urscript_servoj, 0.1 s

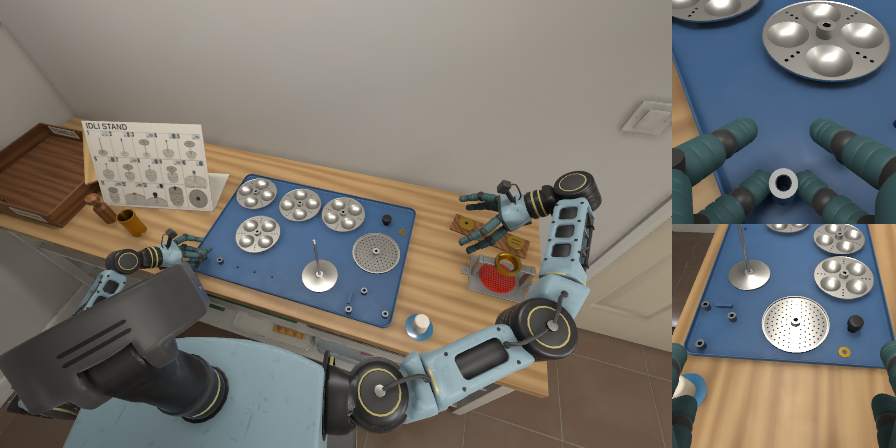R joints 93 73 -82 50 134 -106 -2, 472 -469 256, 13 75 -65, 98 -17 0, 112, tips 19 -66 131, 19 66 131, -19 66 131, -19 -66 131. L joints -8 49 3 108 82 -53 47, 504 282 47, 57 -56 -60, -70 -72 -1, 30, tips 19 23 131, 19 -24 131, -19 -14 130, -19 13 130. Torso joints 680. Base. Camera -13 -201 892, 60 6 -80, 6 -100 -4
servoj([1.6212, 1.2779, -1.4354, 0.8799, 2.3451, -1.8426, -0.0326]) # right
rq_move(0) # right
set_thumb([0.019, -0.066, 0.131]) # right
set_index([0.019, 0.066, 0.131]) # right
set_middle([-0.019, 0.066, 0.131]) # right
set_ring([-0.019, -0.066, 0.131]) # right
servoj([-0.1408, 0.8519, 0.0573, 1.8797, 1.4326, -0.9218, 0.8193]) # left
rq_move(186) # left
set_thumb([0.019, 0.023, 0.131]) # left
set_index([0.019, -0.024, 0.131]) # left
set_middle([-0.019, -0.014, 0.130]) # left
set_ring([-0.019, 0.013, 0.130]) # left
set_torso([0.680])
set_base([0.000, 0.000, 0.0000])

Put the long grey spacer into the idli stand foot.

servoj([-0.1385, 0.8690, 0.0736, 1.9046, 1.4350, -0.9372, 0.8514]) # left
set_index([0.019, -0.023, 0.131]) # left
set_middle([-0.019, 0.003, 0.122]) # left
set_ring([-0.019, -0.003, 0.123]) # left
set_base([0.000, 0.000, -0.0001])
